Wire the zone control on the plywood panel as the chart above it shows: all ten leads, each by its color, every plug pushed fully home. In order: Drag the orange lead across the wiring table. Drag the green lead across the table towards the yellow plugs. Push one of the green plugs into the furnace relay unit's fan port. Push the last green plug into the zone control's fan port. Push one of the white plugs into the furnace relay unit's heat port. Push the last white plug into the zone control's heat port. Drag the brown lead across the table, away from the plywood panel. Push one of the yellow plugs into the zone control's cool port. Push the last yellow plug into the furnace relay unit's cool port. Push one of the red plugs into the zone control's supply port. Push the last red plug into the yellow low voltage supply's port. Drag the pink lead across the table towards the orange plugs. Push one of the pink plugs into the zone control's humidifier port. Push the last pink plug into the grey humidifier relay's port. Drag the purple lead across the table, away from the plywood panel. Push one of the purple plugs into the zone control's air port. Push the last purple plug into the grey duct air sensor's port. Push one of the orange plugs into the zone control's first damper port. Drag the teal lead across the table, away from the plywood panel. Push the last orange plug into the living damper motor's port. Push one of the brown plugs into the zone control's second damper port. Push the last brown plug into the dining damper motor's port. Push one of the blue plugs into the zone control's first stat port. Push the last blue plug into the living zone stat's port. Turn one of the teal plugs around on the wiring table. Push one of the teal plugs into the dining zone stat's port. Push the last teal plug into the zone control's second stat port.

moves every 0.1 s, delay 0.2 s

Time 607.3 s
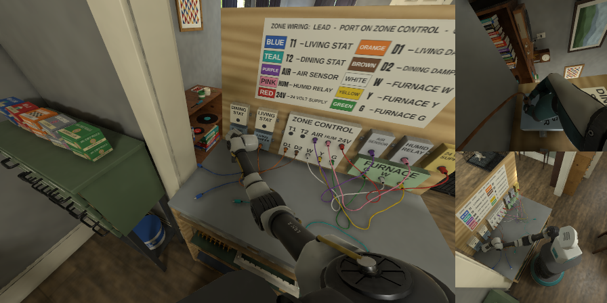C541 R513639429519573566419474552002t516533624i516557626m507545563r490543556l478542551e534613307 E475539

R502499502501498499500t501509497i502490496
R504499506502495499500t501510497
R506499508503494498500
R506498508503494499500
R504499506502496499500
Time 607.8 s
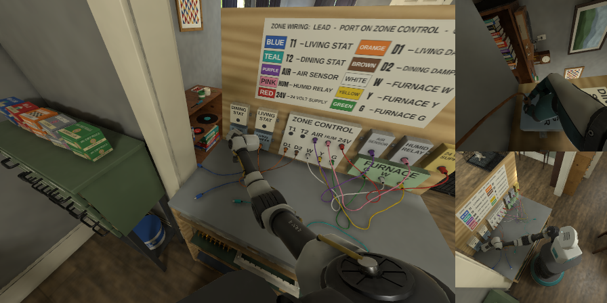C541 R514639431517572568416474549002t516533624i516557625m507545563r490543556l478542551e535612308 E475539

R503497505
R502497505
R503498505
R503497505
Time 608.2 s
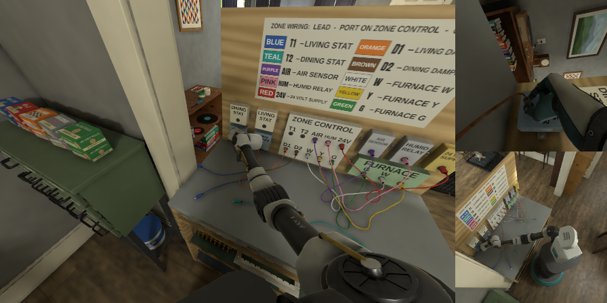C541 R515639434515570570414474544002t516533624i516557625m507545563r490543556l478542551e536609311 E475539

R502497504
R503497504
R503497504501499500500t501513496i502488496
R504497504t500516495i502485495
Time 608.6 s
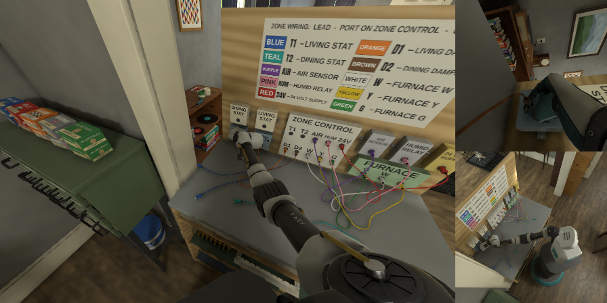C541 R516639436515570570414474544002t517533624i516557625m507545563r490543556l478542551e536606314 E475539

R504497504t500518494i502483493
Rt500520493i502481492
R503497503t500522492i504479491
Rt500523491i504478490
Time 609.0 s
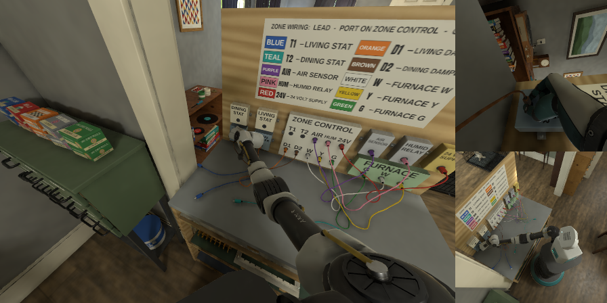C541 R517639438514570570414474543001t517534624i516556625m507545563r490543556l478542551e536604316 E475539

hold
hold
R503497501500499499500
R503497500500498500500
